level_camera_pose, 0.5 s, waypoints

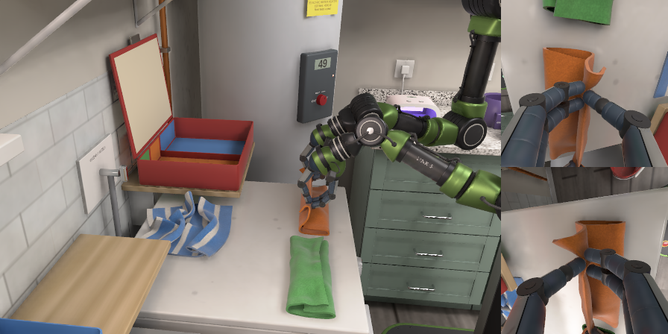R 187 554 1149, -27 96 4, 95 27 -13, 0, tips 0 -7 142, 12 8 145, -12 9 144. L 164 554 990, -27 96 4, -95 -27 13, 0, tips 0 7 143, 12 -8 145, -12 -7 145. Base. Camera 628, 0 42 91, 100 -1 0
R547639537473596504595527487000t500500500i500500500m500500500 L541639497473596504405473513000t500500500i500500500m500500500 B500500500

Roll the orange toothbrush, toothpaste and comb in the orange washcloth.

R543637538478597503597523487000t500509496i500492497m500493497 L538637498477597503404477513000t500491495i500508497m500508497
